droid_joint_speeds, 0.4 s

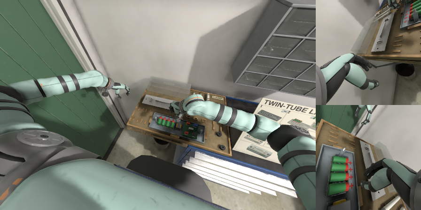R joints 60 30 -72 103 61 -70 62, 415 41 1047, -1 0 -100, 69 72 -1, 14, tips 13 27 103, 20 53 105, 5 54 104. L joints 29 83 -46 100 105 -42 -8, 441 380 1058, 0 0 -100, -82 57 0, 37, tips 13 -14 105, 20 -64 105, 6 -64 105. Torso joints 435. Base. Head 18 52. Camera 65 24 1561, 58 19 -79, 31 -95 0

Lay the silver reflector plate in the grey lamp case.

[0.16, -0.82, 0.14, -1.03, -0.23, -0.69, 1.20, 0.74, -0.002, -0.022, 0.005, 0.002, 0.011, 0.004, 0.000, 0.011, 0.004, 0.00, 0.00, 0.00, 0.01, -0.01, 0.00, 0.02, 0.53, 0.000, 0.000, 0.000, 0.000, 0.000, 0.000, 0.000, 0.000, 0.000, 0.000, 0.000, 0.000, 0.000, 0.00, 0.00]
